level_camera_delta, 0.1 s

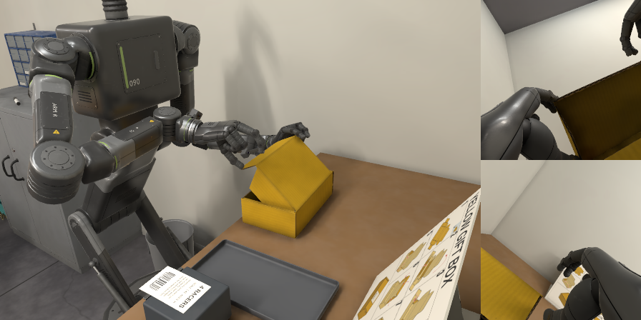R 3 385 866, 64 74 -21, 70 -67 -25, 62, tips 15 9 124, 24 88 126, 6 85 125, -10 40 66, -22 39 59. L 159 459 1066, 52 19 -83, -10 98 16, 79, tips 15 0 124, 24 -94 125, 6 -94 125, -10 -40 67, -21 -39 60. Base. Camera 1390, -2 41 91, 100 5 0

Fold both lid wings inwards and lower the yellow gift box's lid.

R511501518508506520499t500500500i500496500m500499500r500500500l500500499 L500501500500500500503t501504499i500501500m500500500r500500500l500501500
